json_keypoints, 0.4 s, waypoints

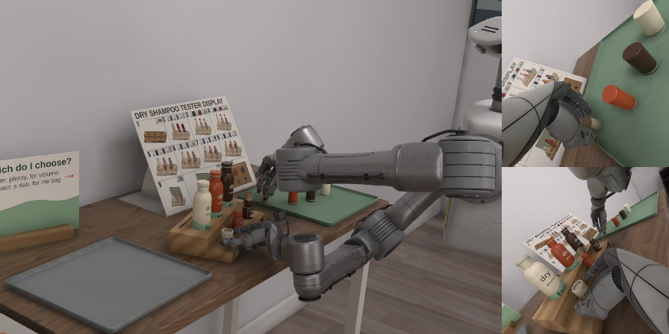R 608 116 881, 95 16 -28, 16 -99 0, 27, tips 14 21 134, 16 81 135, 7 47 80, -11 44 71. L 682 -255 876, 33 18 -92, -65 76 -8, 31, tips 15 -28 134, 26 -75 135, 7 -74 135, -11 -43 71. Base. Camera -22 1462 1497, 39 -88 -28, -90 -42 7
{"right": {"points": [494.4, 97.4, 914.8, 604.3, 139.2, 881.4, 611.9, 93.1, 881.5], "thumb": [13.7, 21.0, 134.2], "index": [16.3, 80.9, 135.2], "middle": [6.9, 46.8, 80.0], "ring": [-10.8, 43.7, 71.1]}, "left": {"points": [642.3, -277.4, 986.9, 665.8, -236.3, 873.7, 698.7, -274.6, 878.0], "thumb": [14.8, -27.6, 133.7], "index": [26.2, -74.6, 135.3], "middle": [6.8, -74.3, 135.1], "ring": [-10.7, -43.4, 70.9]}, "base": [0.0, 0.0, 0.000]}

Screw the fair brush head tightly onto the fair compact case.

{"right": {"points": [497.3, 97.4, 914.6, 607.1, 139.5, 881.3, 614.8, 93.6, 881.3], "thumb": [13.6, 22.1, 134.2], "index": [16.3, 79.8, 135.2], "middle": [6.9, 46.9, 79.9], "ring": [-10.8, 43.9, 71.0]}, "left": {"points": [641.1, -277.8, 980.6, 664.8, -236.9, 867.4, 697.7, -275.3, 871.8], "thumb": [14.9, -27.2, 133.2], "index": [25.7, -73.6, 135.3], "middle": [6.8, -73.3, 135.2], "ring": [-10.7, -43.2, 71.0]}}
